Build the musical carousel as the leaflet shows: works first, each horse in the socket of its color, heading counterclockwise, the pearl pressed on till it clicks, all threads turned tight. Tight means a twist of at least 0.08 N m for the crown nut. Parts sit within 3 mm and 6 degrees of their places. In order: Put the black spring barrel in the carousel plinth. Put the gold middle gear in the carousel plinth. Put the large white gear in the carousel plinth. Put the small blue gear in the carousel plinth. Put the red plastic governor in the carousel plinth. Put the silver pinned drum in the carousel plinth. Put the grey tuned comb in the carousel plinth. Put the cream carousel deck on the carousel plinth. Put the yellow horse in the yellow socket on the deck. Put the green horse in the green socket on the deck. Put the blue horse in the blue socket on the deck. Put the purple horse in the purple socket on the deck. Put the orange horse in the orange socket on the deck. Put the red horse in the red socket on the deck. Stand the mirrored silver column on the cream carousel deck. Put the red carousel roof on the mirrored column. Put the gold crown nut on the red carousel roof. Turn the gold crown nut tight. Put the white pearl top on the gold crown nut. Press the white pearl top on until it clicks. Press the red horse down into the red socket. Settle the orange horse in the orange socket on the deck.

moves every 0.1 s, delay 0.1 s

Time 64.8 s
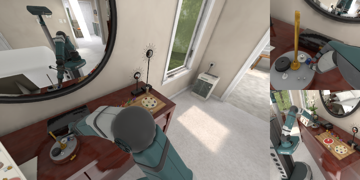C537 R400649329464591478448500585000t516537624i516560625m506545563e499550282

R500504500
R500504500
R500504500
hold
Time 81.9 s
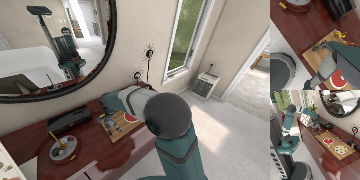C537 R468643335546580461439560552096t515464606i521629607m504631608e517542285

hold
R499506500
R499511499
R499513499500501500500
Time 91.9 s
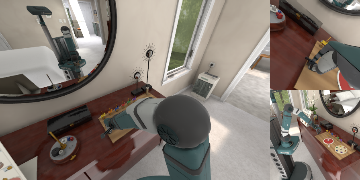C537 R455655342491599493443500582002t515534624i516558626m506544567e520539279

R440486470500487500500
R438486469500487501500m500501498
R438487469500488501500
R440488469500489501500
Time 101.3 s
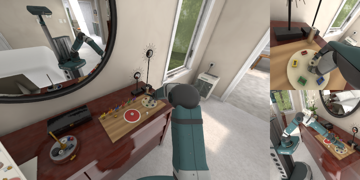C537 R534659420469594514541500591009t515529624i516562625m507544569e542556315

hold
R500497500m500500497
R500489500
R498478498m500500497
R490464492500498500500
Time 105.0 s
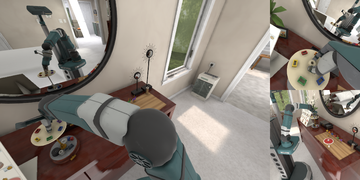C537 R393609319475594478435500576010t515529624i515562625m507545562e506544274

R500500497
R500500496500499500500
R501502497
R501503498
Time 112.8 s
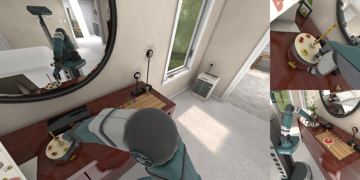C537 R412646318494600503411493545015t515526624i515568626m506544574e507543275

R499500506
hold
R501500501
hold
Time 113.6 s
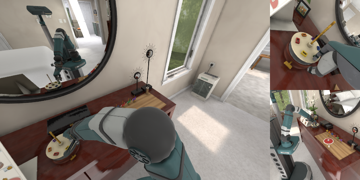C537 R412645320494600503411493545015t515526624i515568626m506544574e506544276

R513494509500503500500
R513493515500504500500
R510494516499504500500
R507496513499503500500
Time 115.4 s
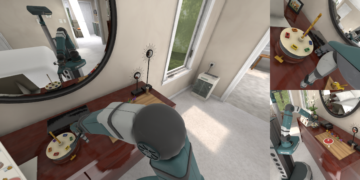C537 R418642327494600503415493552096t515488623i521603625m504603626e510542276

R503498507500502499500t500510501i500496500m500494499
R507496517499504499500t500516502i500489501m500488500
R511495529499507500500t500515501i500490500m500488500
R515493539499509500500t500512500m500487500
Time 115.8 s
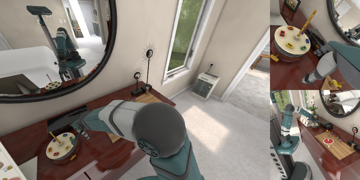C537 R420641332495600502417495555082t515499625i521595627m504598625e511542277

R518491547498511499500t500511500i500494499m500488500
R521491553498512499500t500512500i500490500m500488500
R522491555498512499500t500512500i500489500m500488500
R522491554498511499500t500510500i500490500m500488500
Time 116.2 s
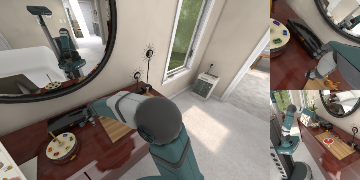C537 R428638353496600500427497569056t515513625i521585626m504583625e512544283

R521495550498510499500t500509500i500489500m500488500
R518499544499509500500t500508500i500488500m500493500
R513505530500506500500t500503500i500494500m500495500
R508509516500503500500t500503500i500494500m500497500
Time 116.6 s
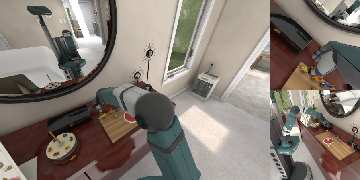C537 R435636371497600497437500578034t515523625i521573626m504571625e511547292

R504506507t500503499i500497499
Rt500500499i500498500m499500500
Rt500506499i500496499m500498500
Rt500500501i501500500m500499500
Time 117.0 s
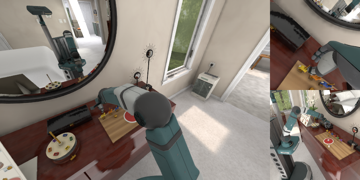C537 R437638375497600497440500580027t515526624i521568625m504568625e511549294

R500501500t500500501
R500507499
R500513498t500499500
R500517499
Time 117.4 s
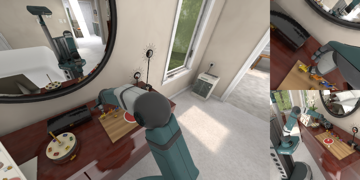C537 R437640375497600497440500580026t515527625i521567625m504567625e510549295

R500519499
R500519499
R500518500
R500516500
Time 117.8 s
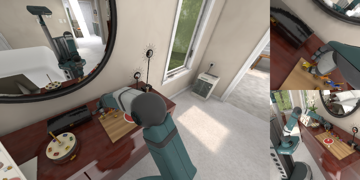C537 R437648374497600497439500580026t515526625i522568625m504567625e509551297

R501514500
R500507500
hold
R500500499
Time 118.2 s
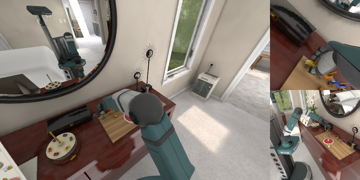C537 R437653374497600497439500580026t515526625i522568625m504567625e507553299

hold
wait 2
Rt500506500i500496500m500495500
hold
Rt500506500i500496500m500495500
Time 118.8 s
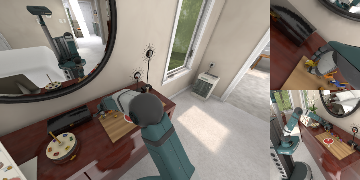C537 R437653374497600497439500580026t515526625i522567625m504567625e507553298

Rt500505500i500495500m500495500
Rt500505500m500495500
Rt500505500i500495500m500495500
Rt500505500i500495500m500495500
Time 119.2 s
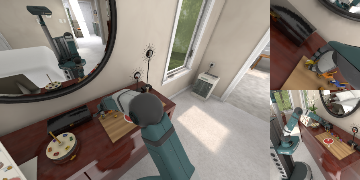C537 R437653374497600497439500580012t515534625i522561625m504560625e507553298

Rt500500499i500495500m500500499
Rt500505498i499499499m500498499
Rt501510496i499497498m500498498
Rt501514496i499496498m500496499
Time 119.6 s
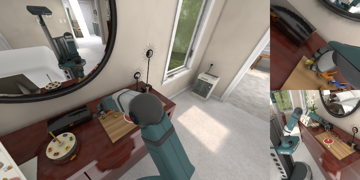C537 R437653374497600497439500580010t515534625i522558626m504558626e507553298

Ri500494498
Rt501511497m500496498
Rm500495498
hold
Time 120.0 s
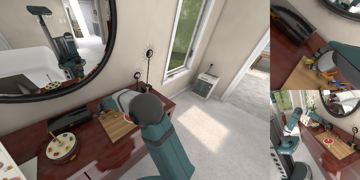C537 R437653374497600497439500580008t515536624i521559625m504559626e507553298

hold
R500491500
R498482497500499500500
R490477481500496500500
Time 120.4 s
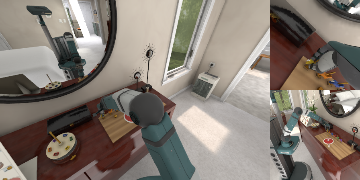C537 R437652374497600497439500580008t515536624i521559625m504558626e508552298

R481477463500493500500
R475479451500490500500
R472481445500489500500
R470483442500488500500
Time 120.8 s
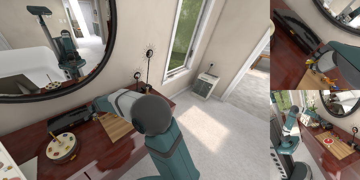C537 R428641358497600498430500572008t515536624i521559625m504558626e509547289

R469483441499488500500
R468482441499488500500
R468483441499487500500
R470486442500488500500
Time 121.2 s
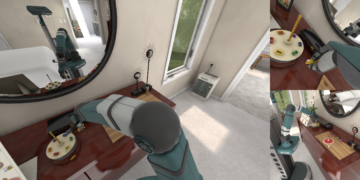C537 R415634333498600497418500558008t515536624i521559625m504558626e509543279

R472491447499489500500
R480500461499492500500
R488508477499496500500
R494507489
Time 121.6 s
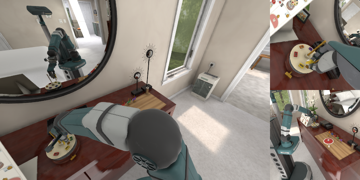C537 R405632314499600497411500545008t515536624i521559625m504558626e507543273

R497502495500499501500
hold
hold
R500502498500500502500
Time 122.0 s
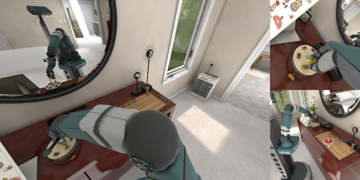C537 R404633313498600497410500544008t515536624i521559625m504558626e506543273

R501504496501500503500
R501505497501499503500
R500507499
R500508500500500500500
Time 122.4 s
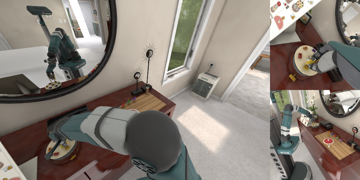C537 R404634311494600498410496544008t515536624i521559625m504558626e507543272

R500506500
R500503500
hold
hold
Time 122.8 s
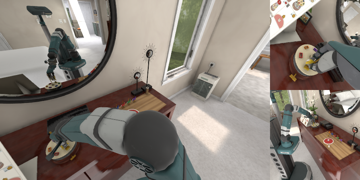C537 R404636312494600498410496544007t515536624i521559625m504558625e506543273

R501498500
R501494500
R500491500
R500491500
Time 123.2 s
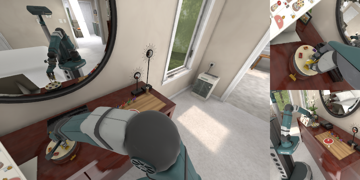C537 R404634311495600498410496544008t515536624i521559625m504558626e507543272

R500495500
R500498500t500510497i499493498
hold
hold
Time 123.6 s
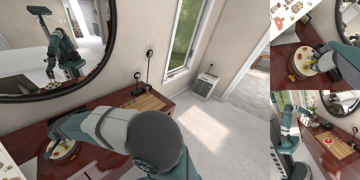C537 R404633311495600498410496544008t515536624i521559625m504558626e507542272

R502501499502498501500
R502504497504496501500
R502506497503496501500
R501507498
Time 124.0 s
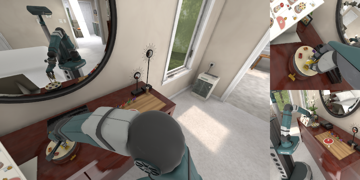C537 R404633311494600501409494541008t515536624i521559625m504558626e508542272

R500508499
R500507500
R500504500
hold
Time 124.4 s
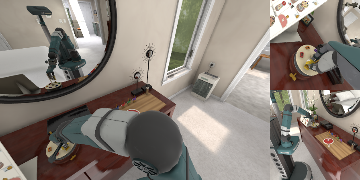C537 R404636311493600502408493540007t515536624i521559625m504558626e507543272

hold
R500499500
R500495500
R500492500
R501491500
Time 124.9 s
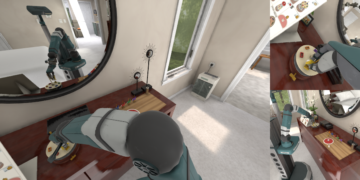C537 R404635311493600502408493540008t515536624i521559625m504558626e507542272

R501494500
hold
hold
hold
R499501501498503501500
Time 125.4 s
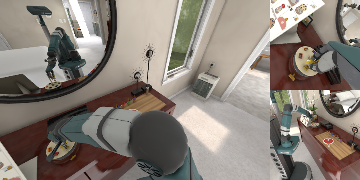C537 R405633311493600502408493540008t515536624i521559625m504558626e509542271

R499503502496505502500
R500506502497504502500
R500507501498503501500
R500508500
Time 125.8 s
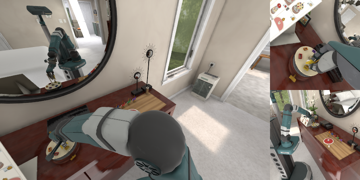C537 R404634311491600498411493545008t515536624i521559625m504558626e508542272

R500507500
hold
R501504500
hold
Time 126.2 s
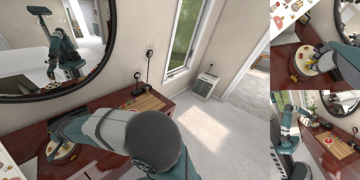C537 R404636311491600498412493546007t515536624i521559625m504558625e507543272

hold
R500500500
R500495500
R500492500
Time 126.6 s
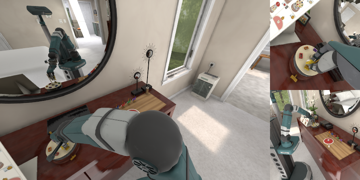C537 R404636311491600498411493546007t515536624i521559625m504558625e507543272

R500491500
R500494500
hold
hold
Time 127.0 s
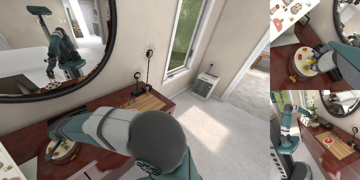C537 R404633311491600498411493546008t515536624i521559625m504558626e508542272

hold
R500501500501498498500
R500502500502496497500
R499505500502496497500
R499507500
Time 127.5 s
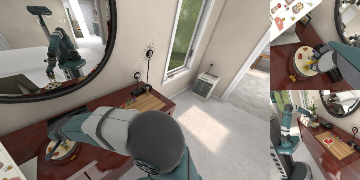C537 R404633311494600499410495543008t515536624i521559625m504558626e508542272

R500508500
R501507500
hold
hold
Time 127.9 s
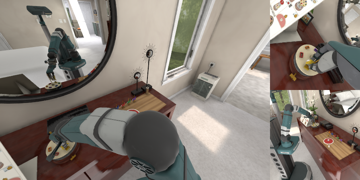C537 R404636311495600500409496542008t515536624i521559625m504558626e506543273

R500500500
hold
Rt500507498i500495498
Rt500502499i500498499m500499499
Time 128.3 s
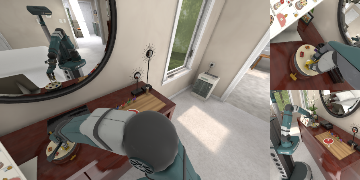C537 R404637311495600500409496542008t515536624i521559625m504558626e506543273

Rt500499500i500501500m500501500
Rt500497500i500504500m500504500
Rt500496500i500506500m500505500
Rt500494500i500506500m500506500
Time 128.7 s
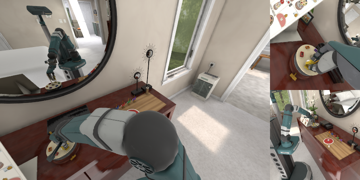C537 R404637311495600500409496542011t515534625i521560625m504560626e506543273

Rt501496500i500503500m500503500
hold
Ri500499500
hold
